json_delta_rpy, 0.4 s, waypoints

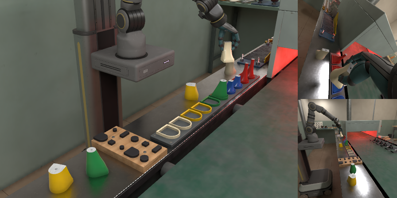R 452 148 914, 0 1 -100, 65 76 1, 29, tips 13 19 104, 20 60 105, 6 60 105. Base. Camera 959 -1006 1277, -56 70 -44, 78 62 0

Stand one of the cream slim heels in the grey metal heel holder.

{"arm": {"position": {"x": 15.3, "y": -115.9, "z": 0.3}, "rotation": {"roll": -0.3, "pitch": 0.4, "yaw": -32.3}, "grip": 0.18, "thumb": {"thumb_x": 0.6, "thumb_y": 12.4, "thumb_z": -2.8}, "index": {"index_x": -0.7, "index_y": -6.4, "index_z": -1.1}, "middle": {"middle_x": -0.2, "middle_y": -7.3, "middle_z": -2.1}}, "base": {"forward": 0.0, "left": -0.1, "turn_left": 0.0}}
